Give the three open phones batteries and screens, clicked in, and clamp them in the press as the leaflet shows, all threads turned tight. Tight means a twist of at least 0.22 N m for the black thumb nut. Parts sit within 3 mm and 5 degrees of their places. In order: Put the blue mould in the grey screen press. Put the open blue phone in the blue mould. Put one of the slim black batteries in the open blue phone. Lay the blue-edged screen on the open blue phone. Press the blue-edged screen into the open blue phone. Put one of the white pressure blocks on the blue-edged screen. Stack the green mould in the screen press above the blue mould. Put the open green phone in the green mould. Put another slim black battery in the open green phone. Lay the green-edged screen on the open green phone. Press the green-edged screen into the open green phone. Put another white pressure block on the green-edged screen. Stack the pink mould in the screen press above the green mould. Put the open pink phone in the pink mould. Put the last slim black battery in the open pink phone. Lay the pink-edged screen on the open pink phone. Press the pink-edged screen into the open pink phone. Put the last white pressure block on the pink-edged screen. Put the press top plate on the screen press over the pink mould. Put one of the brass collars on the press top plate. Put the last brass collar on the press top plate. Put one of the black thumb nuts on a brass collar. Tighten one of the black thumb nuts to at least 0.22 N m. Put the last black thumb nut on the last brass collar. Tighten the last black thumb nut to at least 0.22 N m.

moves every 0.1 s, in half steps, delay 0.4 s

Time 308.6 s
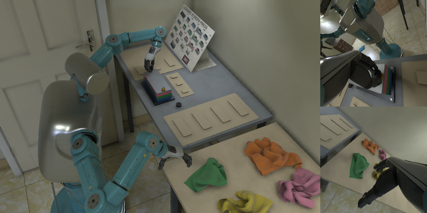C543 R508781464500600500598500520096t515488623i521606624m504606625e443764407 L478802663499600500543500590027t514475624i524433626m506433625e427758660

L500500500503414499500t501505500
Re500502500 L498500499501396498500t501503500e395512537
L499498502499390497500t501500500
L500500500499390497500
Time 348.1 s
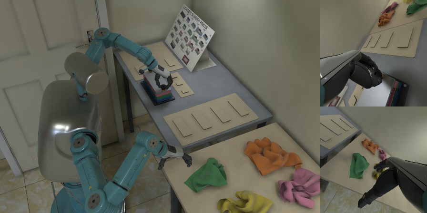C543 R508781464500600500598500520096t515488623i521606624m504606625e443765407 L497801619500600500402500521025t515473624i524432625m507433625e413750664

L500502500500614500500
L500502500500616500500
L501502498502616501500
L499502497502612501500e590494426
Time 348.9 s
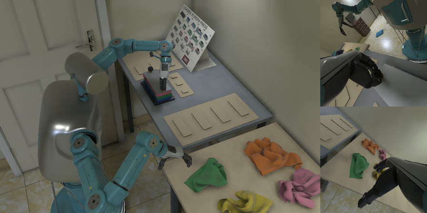C543 R508781464500600500598500520096t515488623i521606624m504606625e443765408 L497801619500600499513500599025t515473624i524432625m507433625e436762655

L500500500503498499500t500485496i499507498m499507497
L500500500503494499500t500494499i500503499m500503499
L498500499502488501500t500501500i500499500m500499500
L500500500502478501500t500501500
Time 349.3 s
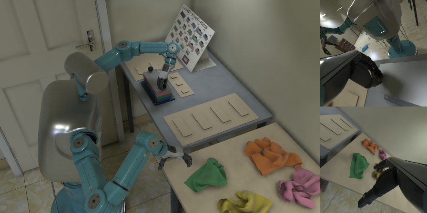C543 R508781464500600500598500520096t515488623i521606624m504606625e443765407 L497801619500600499545501589025t516473624i524432625m507433625e443761648

L499500502502462501500t500501500i500498500m500498500
L499500502500446500500t501501500i500497500m500497500e457494537
L499500502500422500500t501505500i500495500m500495500
L500500500500402500500t501506500m500495500
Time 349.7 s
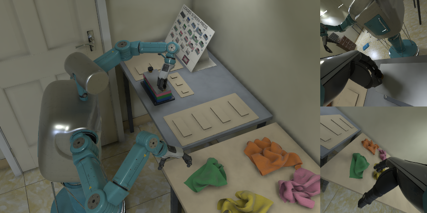C543 R508781464500600500598500520096t515488623i521606624m504606625e443765407 L497801618500600500539500592028t515475625i524432625m506432625e442761649

L500500500501392498500t500504500e412492550
L499500502499390497500
L498498499499396497500
L498500499498400499500e449478517
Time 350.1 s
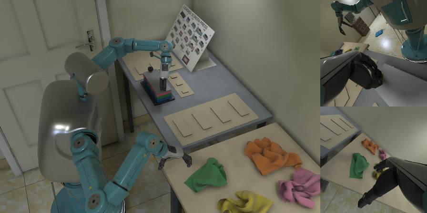C543 R508781464500600500598500520096t515488623i521606624m504606625e443765407 L497801619499600501484499599038t516480625i524427625m506427625e429760659

L500500500498404499500
L500498500499408497500t500499500
L501500498500406500500
L501500498500400500500
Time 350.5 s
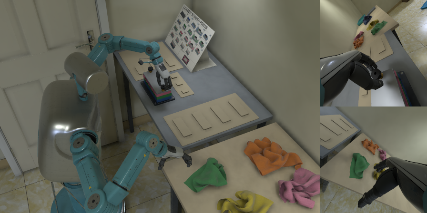C543 R508781464500600500598500520096t515488623i521606624m504606625e443765407 L497801619499600501426499567040t516481625i524426625m507425625e417758665

L500500500500394500500e546460469
L502498501501392498500
L502498501501390498500
L501500498500388500500e582464434
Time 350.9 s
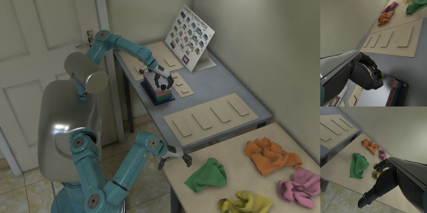C543 R508781464500600500598500520096t515488623i521606624m504606625e443764407 L497802619499600500400499504039t516481625i524426625m507425625e414753665

L501500498502388501500
L500500500502388501500e574480427
L498502499501388503500e563474422
L498502499501390503500e554470418
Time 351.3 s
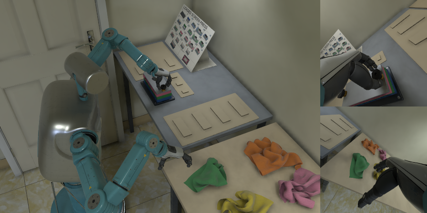C543 R508781464500600500598500520096t515488623i521606624m504606625e443765407 L497801619500600499426500432039t516480625i524426625m507425625e426746657

L501498498502404501500e542484434
L501498498500442500500
L500500500500480500500
hold
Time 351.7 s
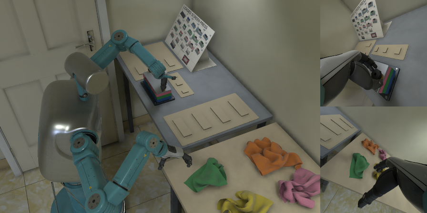C543 R508781464500600500598500520096t515488623i521606624m504606625e443765408 L497802619500600500498500400039t516480625i524426625m507425625e441740642

hold
Lt499495500i500503500m500504500
Lt499494500i500509500m500510500
Li500510500m500510500
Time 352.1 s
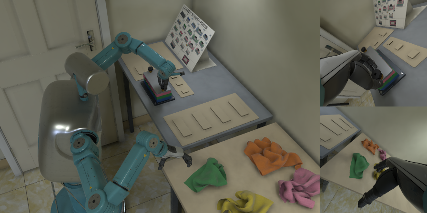C543 R508781464500600500598500520096t515488623i521606624m504606625e443765408 L497801619500600500534500406039t516480625i524426625m507425625e447738633

Lt500495500i500505500m500506500
Lt501495499i500501500m500502499
Lt501487496i499504498m500505497
Lt502480494i499508497m499508496
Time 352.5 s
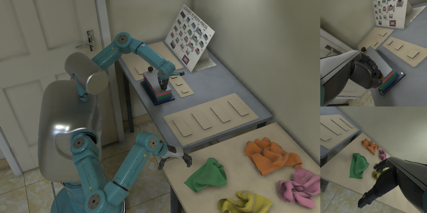C543 R508781464500600500598500520096t515488623i521606624m504606625e443765408 L497801619500600500533500406028t515476625i524433626m507432626e447738633

Li498509497m499510496
Lt502481495i498510498
L500498500500504500500
L500498500500512500500
L500500500500524500500i499510497
L500500500500542500500
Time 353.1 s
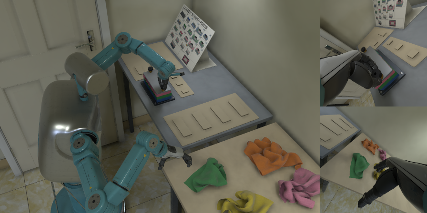C543 R508781464500600500598500520096t515488623i521606624m504606625e443765408 L497801619500600500533500406025t515474624i524433625m506433625e447738633

L500500500500574500500e462484537
L500500500500602500500
L500500500500612500500
L500500500498614499500e424514576
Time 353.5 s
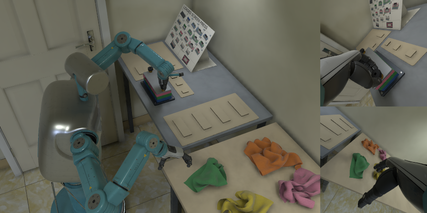C543 R508781464500600500598500520096t515488623i521606624m504606625e443765408 L497801619500600500524500403025t516474624i523433625m506433625e446738634

L500500500499614502500t500481495
L500500500499614502500
L500500500500612500500e422542562
L500500500498608499500
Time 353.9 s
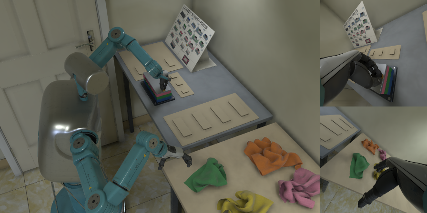C543 R508781464500600500598500520096t515488623i521606624m504606625e443765407 L497801619500600500460500408025t516474624i524433625m506434625e436737645

L500500500500600500500
L500500500500592500500
L500500500500588500500
L500500500500588500500e509540509
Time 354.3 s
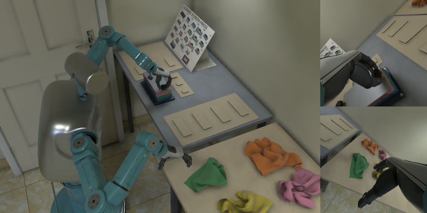C543 R508781464500600500598500520096t515488623i521606624m504606625e443765407 L497801619500600500405500468025t515474624i524433625m506434625e420744659

L500500500500590500500e526554502
L499500502500596500500
L499500502500604500500
L500500500500612500500
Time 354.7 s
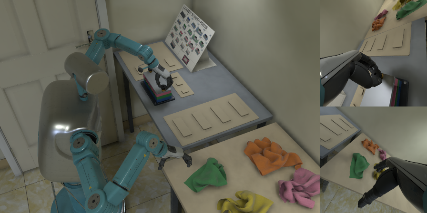C543 R508781464500600500598500520096t515488623i521606624m504606625e443765407 L497801619500600500407500536025t515473624i524433625m506433625e413752665

L500502500500616500500
L500502500502616501500
L500502500502612501500e590490426
L500500500502578501500
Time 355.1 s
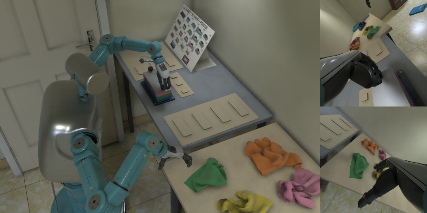C543 R508781463500600500598500520096t515488623i521606624m504606625e443765408 L497801619500600500460500592025t515473624i524433625m506433625e426761661

L500500500502534501500
hold
hold
L500500500503498499500t500484496i499509498m501508498
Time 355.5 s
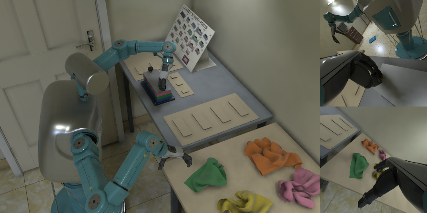C543 R508781464500600500598500520096t515488623i521606624m504606625e443765408 L497802619500600499531501595025t515473624i524433625m506433625e440762652

L500500500503494499500t500493498i499504499m500503499
L500500500500488500500t500501500i500499500m499500500
L500500500500478500500m499499500
L500500500500464500500t500501500i500498500m500498500
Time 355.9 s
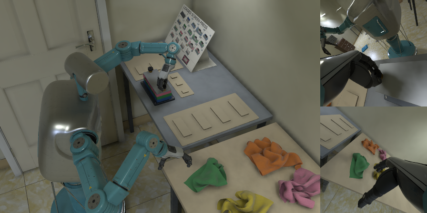C543 R508781464500600500598500520096t515488623i521606624m504606625e443765408 L497802619500600499545501589025t515473624i524433625m506433625e443761648

L499500502500446500500t501502500i500498500m500497500e460496536
L499500502500422500500t501504500i500495500m500495500
L499500502500402500500t501506500m501495500
L500500500500392500500t500504500e412492550
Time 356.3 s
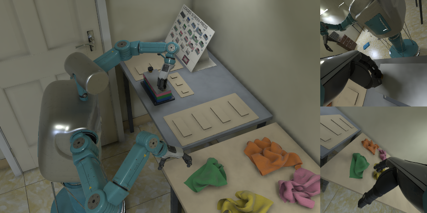C543 R508781464500600500598500520096t515488623i521606624m504606625e443765407 L497801618500600500533500594028t514476625i524432625m505432625e440761652

L500498500499390497500t500502500
L498498499499396497500i500499500
L498498499499404497500e449480517
L501500498498408499500
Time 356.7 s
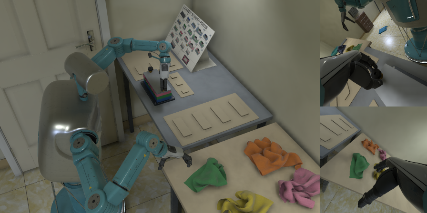C543 R508781464500600500598500520096t515488623i521606624m504606625e443765407 L497802619499600501484499599037t515479625i524427625m506427625e429761659

L501498498498408499500
L500500500498406499500
L500500500501400498500e524468483
L500500500501396498500
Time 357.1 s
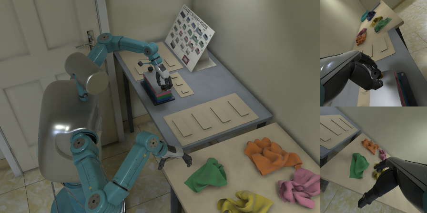C543 R508781464500600500598500520096t515488623i521606624m504606625e443765408 L497802619499600501421499561040t515481625i524426625m506426625e415757665

L503498499501392498500e563458458
L503498499500390500500
L502498501500388500500e581462435
L500500500500388500500
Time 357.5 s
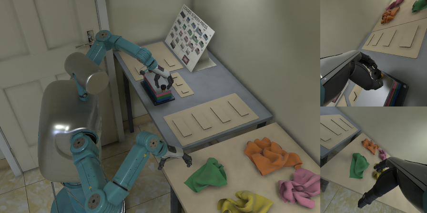C543 R508781464500600500598500520096t515488623i521606624m504606625e443765407 L497802619499600500400499496040t515481625i524426625m506426625e416752664

L498500499502388501500e576482428
L499504497501388503500e569478420
L501502498501388503500e556466414
L499498497500398500500
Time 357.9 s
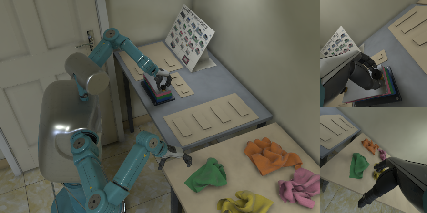C543 R508781464500600500598500520096t515488623i521606624m504606625e443764407 L498801619501600499440500420040t515481625i524426625m506426625e434743650

L499496497500438500500
L500502500
hold
hold
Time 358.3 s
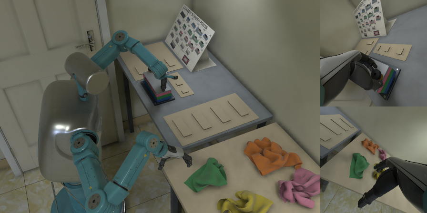C543 R508781464500600500598500520096t515488623i521606624m504606625e443765408 L497802619500600500516500401040t515481625i524426625m506426625e446739635

L500500500t500496500i500503500m500504500
Lt500490500i500509500m500509500
Lt500497500i499501500m500501500
Lt501491498i499504499m500504498
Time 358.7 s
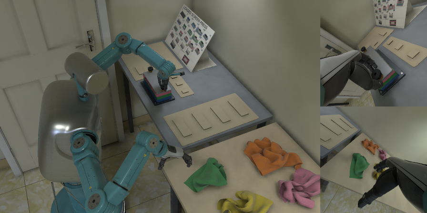C543 R508781464500600500598500520096t515488623i521606624m504606625e443765408 L497801619500600500534500406040t515481625i524426625m506426625e447739633

Lt500500499i500505500m500501500
Lt500501500i500504500m500500501
Lt500496500i500500499m500501500
Lt501487498i499502499m500505498
